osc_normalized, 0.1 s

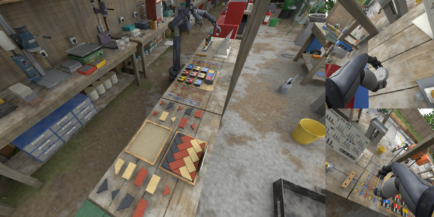R 368 -478 420, 1 0 -100, 100 -1 1, 34, tips 15 22 124, 23 71 126, 6 71 126, -10 41 66, -21 39 59. L 512 305 104, 0 0 -100, -98 -20 0, 38, tips 15 -19 124, 24 -73 125, 6 -72 125, -10 -41 57, -22 -41 51. Base. Camera 875 -2417 959, -35 60 -72, 89 45 -5

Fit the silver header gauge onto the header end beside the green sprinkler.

[0.000, 0.000, 0.000, 0.000, 0.000, 0.000, 0.28, 0.000, 0.000, 0.000, 0.000, 0.000, 0.000, 0.000, 0.000, 0.000, 0.000, 0.000, 0.000, 0.000, 0.000, 0.000, -0.069, -0.107, 0.046, 0.000, -0.003, 0.038, 0.50, 0.000, 0.000, 0.000, 0.000, 0.000, 0.000, 0.000, 0.000, 0.000, 0.000, 0.000, 0.000, 0.000, 0.000, 0.000, 0.000, 0.000, 0.000]
